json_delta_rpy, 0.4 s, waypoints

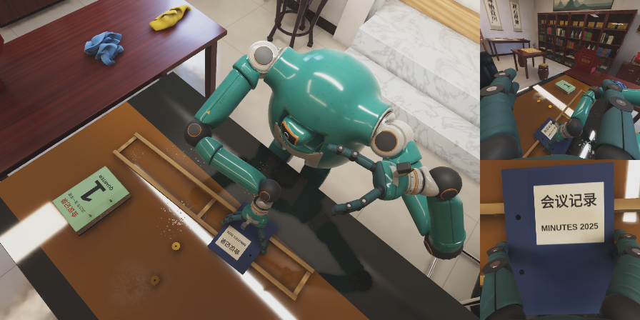R 465 38 776, 41 1 -91, 2 -100 0, 126, tips 0 -86 139, 12 84 141, -12 87 139. L 389 172 1282, 58 -81 -7, -81 -58 6, 126, tips 0 75 145, 12 -74 147, -12 -74 147. Base. Camera 816 162 1904, -45 -25 -86, -61 79 9

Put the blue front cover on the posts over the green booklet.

{"right": {"position": {"x": -0.3, "y": -1.0, "z": 2.1}, "rotation": {"roll": 0.0, "pitch": 0.1, "yaw": 0.0}, "thumb": {"thumb_x": 0.0, "thumb_y": 30.3, "thumb_z": 10.7}, "index": {"index_x": 0.0, "index_y": -21.0, "index_z": 7.7}, "middle": {"middle_x": 0.0, "middle_y": -25.2, "middle_z": 9.7}}, "left": {"position": {"x": 0.2, "y": 0.0, "z": -0.2}}, "base": {"forward": 0.0, "left": -0.1, "turn_left": 0.0}}
